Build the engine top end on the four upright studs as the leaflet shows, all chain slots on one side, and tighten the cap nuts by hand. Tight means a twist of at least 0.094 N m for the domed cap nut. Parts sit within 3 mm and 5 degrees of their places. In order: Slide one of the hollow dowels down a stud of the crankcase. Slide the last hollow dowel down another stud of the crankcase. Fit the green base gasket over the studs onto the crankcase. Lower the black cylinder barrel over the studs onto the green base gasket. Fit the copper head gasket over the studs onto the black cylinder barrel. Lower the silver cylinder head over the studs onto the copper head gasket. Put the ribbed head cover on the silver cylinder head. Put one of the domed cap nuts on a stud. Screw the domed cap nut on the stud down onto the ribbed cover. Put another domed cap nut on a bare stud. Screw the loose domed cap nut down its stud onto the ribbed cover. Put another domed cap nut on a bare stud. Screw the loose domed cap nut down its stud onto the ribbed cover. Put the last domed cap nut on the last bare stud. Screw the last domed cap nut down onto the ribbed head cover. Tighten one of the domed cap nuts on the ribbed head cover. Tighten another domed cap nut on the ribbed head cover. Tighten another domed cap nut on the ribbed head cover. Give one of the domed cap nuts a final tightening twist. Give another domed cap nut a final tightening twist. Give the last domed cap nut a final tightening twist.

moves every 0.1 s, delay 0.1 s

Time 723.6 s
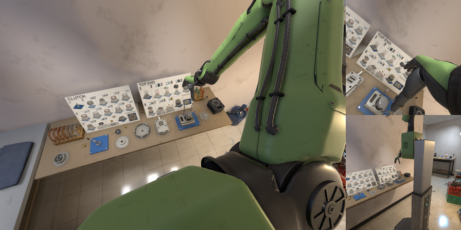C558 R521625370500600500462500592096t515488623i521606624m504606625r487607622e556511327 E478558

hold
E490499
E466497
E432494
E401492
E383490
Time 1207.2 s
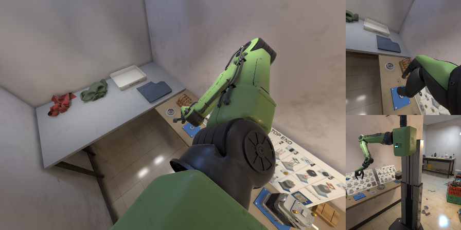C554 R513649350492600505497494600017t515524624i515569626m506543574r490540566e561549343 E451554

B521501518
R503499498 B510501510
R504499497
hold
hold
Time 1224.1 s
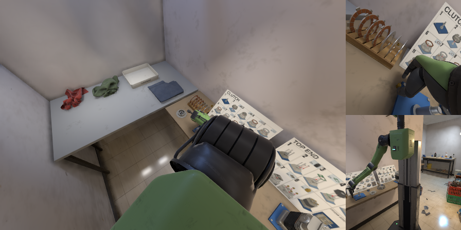C554 R559708381503600502583497556018t515524624i515569625m507543574r490541566e553617308 E451554

R500507500499500501500
R499506500499500501500
R499506499499500501500
hold
hold
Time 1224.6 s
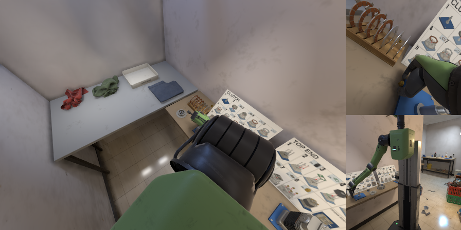C554 R559712381501600500583499556018t515524624i515569625m507543574r490541566e550618309 E451554

hold
R501500500
hold
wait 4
R499499500
hold
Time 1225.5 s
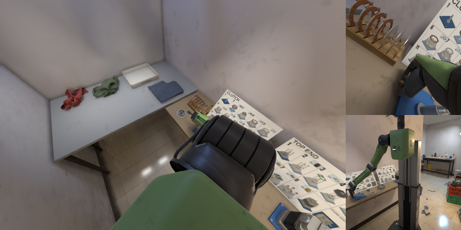C554 R559712381501600500583499556018t515524624i515569625m507543574r490541566e550618310 E451554

R500500500
hold
hold
R500500499
R500500498500500501500
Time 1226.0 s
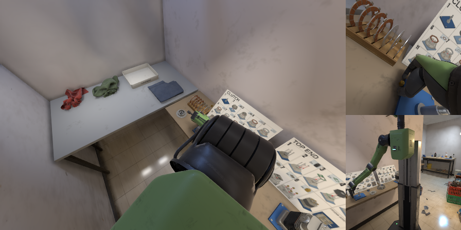C554 R559712381501600500583499556018t515524624i515569625m507543574r490541566e550618310 E451554

R501500498
hold
hold
R500500500
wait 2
Rt500504500i500496500
hold
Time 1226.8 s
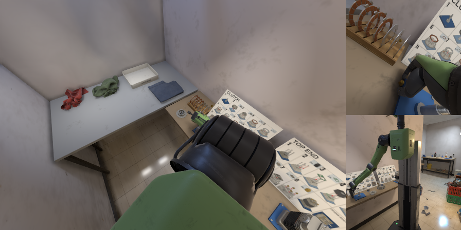C554 R559712381500600500583499556017t515524624i515569625m507543574r490541566e550618309 E451554

Rt500504500i500496500
Rt499504500i500496500
Ri500496500
Rt500504500i501496500
Rt500504500i501496500
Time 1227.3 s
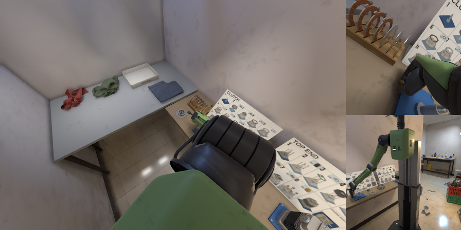C554 R559712381500600500583499556008t515530624i515563625m507543574r490541566e550618309 E451554

Rt500504500i500496500
Rt500504500i500496500
Rt499504500i500495500
Rt500503499i501497499
Rt500508497i501492497m500500498r500500498
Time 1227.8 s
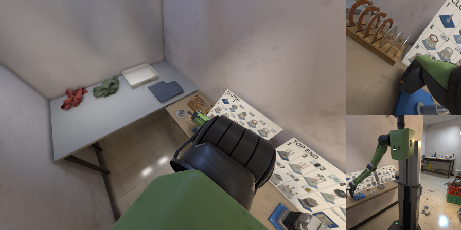C554 R559712381500600500583499556003t515534625i516559626m507543574r490541566e550618309 E451554

Rt501514495i502487495m500500497r500500497
Rm500500497
Rt501514496i502487495m500500497r500500497
Rm500500497r500500497
Rm500500497
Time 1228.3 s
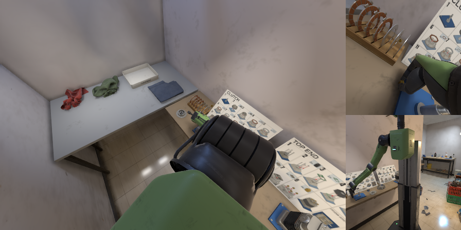C554 R559712381500600500583499556001t515535624i516558625m507544570r490541562e550618309 E451554

Rm500500497r500500497
hold
R500497500500500500500m500500497r500501497
R500493500501500499500
R500489500m500500497r500501498
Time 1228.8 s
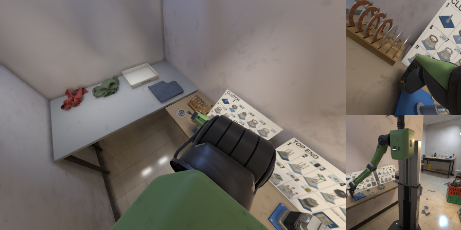C554 R559711381501600501583499556001t515535624i516558625m507544566r490541558e552618308 E451554

R500488499501500499500
R499485500501500498500
R499481500501499497500m500501499r499501499
R499483500501499498500
R500491499501500499500
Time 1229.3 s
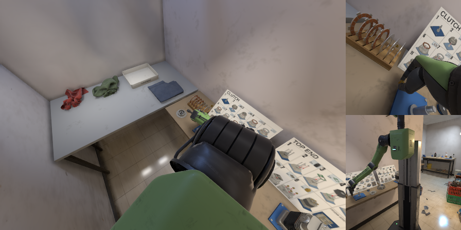C554 R559703381505600504582493557002t515535624i516558625m507545563r490543556e559616306 E451554

hold
hold
hold
R499500500
R499499500
R500495500e498494500
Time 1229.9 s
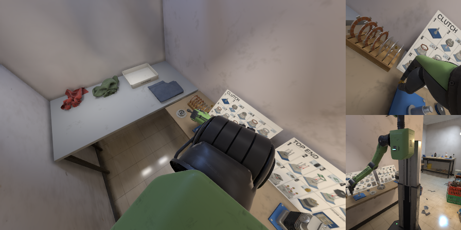C554 R559702381506600504582493557002t515535624i516558625m507545563r489543556e559616306 E451554

R500489500e498487500
R500485500e499484500
R500488499e500488500
hold
R500499500
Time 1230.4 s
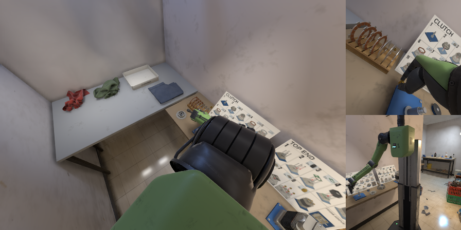C554 R559703381505600504582493557002t515535624i516558625m507545563r489543556e559616306 E451554

hold
hold
hold
R503482513503495499500
R507465527507491497500
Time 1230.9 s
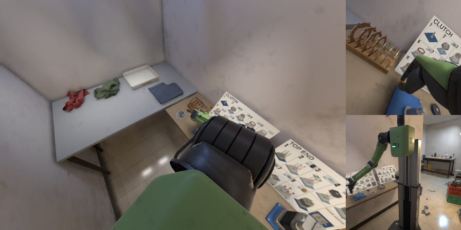C554 R559702381505600504582493557002t515535624i516558625m507545563r489543556e561615307 E451554

R507456533508488496500
R503456531508488496500
R498454530508487496500
R493452528507485496500
R487452524507484495500
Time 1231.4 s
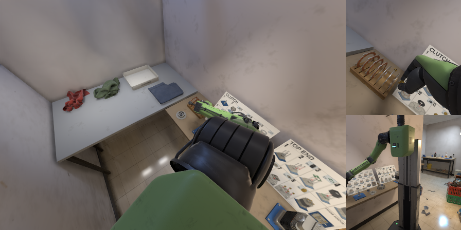C554 R560678399510597521566478572002t515535624i516558625m507545563r489543556e572601313 E451554

R482452521506483495500
R476454517506482495500
R471455513505481495500
R466459507504480494500
R461462502503479494500
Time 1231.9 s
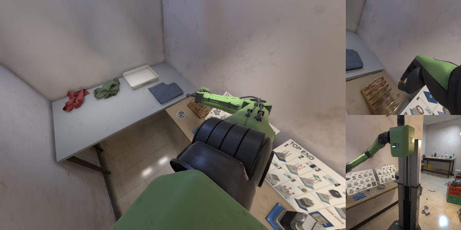C554 R548654409510593534537464586002t515535624i516558625m507545563r489543556e579583321 E451554

R457467496502478494500
R458473491501479494500
R473484493500487497500
R490495497500495499500
hold
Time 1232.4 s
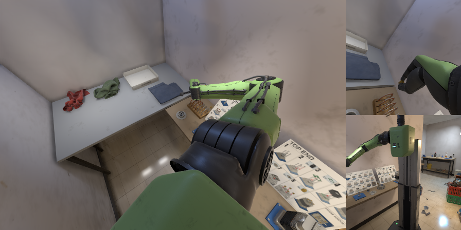C554 R531640407507592539505461592002t515535624i516558625m507545563r489543556e580570327 E451554

hold
hold
hold
B498500497
B492500489
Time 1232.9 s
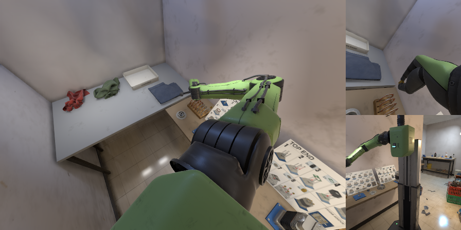C554 R530640407506592539504461592002t515535624i516558625m507545563r489543556e580570326 E451554

B483500477
R504498498 B474501465
B466501454
R504498497 B459502445
B453503436
